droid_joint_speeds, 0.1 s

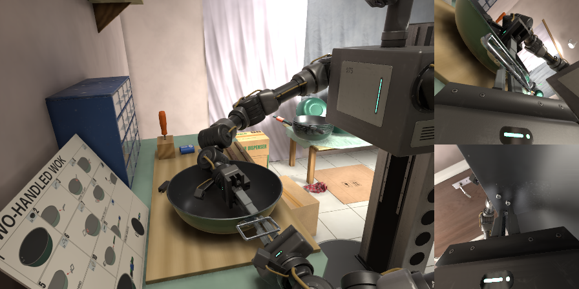R joints 70 -4 -81 51 -40 39 -37, 540 214 85, -29 92 -28, -8 -31 -95, 7. L joints 56 57 -92 85 16 58 -74, 529 243 73, 12 -99 6, -78 -6 62, 7. Torso joints 599. Base. Camera 699 729 475, -15 -92 -36, -98 18 -5

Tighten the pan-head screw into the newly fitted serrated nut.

[0.00, 0.00, 0.00, 0.00, 0.00, 0.00, 0.00, 1.00, 0.09, 0.08, -0.14, 0.12, 0.05, -0.21, -0.48, 1.00, 0.001, 0.000, 0.000, 0.00]
